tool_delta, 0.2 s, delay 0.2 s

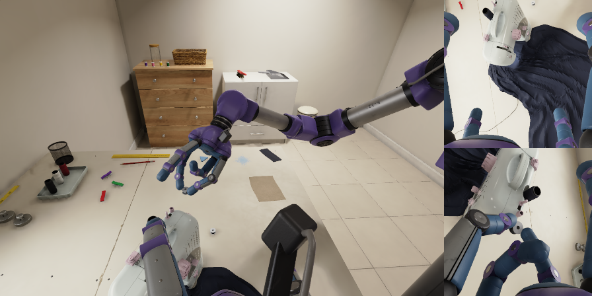R -91 399 430, -46 62 -64, -81 0 58, 16, tips 0 -16 179, 109 0 179, 0 19 181, 26 0 113. L -23 272 80, -20 76 62, 88 -15 46, 195, tips 0 110 179, 110 0 179, 0 -110 179, -110 0 179. Camera 675, 0 54 84, 100 -1 0

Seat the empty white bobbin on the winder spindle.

R511501512500500499485t500502500i500500500m500496498r500500501
